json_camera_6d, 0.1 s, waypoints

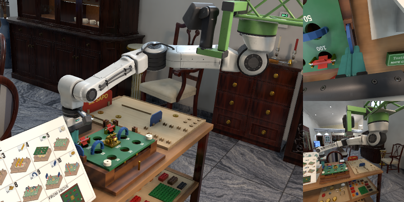R -290 162 1217, -8 93 35, -54 25 -80, 5. Base. Camera 720, 8 -93 -35
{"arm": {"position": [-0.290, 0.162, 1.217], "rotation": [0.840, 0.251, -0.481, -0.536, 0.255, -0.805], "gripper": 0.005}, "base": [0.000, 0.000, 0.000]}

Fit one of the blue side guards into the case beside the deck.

{"arm": {"position": [-0.290, 0.163, 1.217], "rotation": [0.843, 0.252, -0.475, -0.531, 0.252, -0.809], "gripper": 0.020}, "base": [0.000, 0.000, 0.000]}
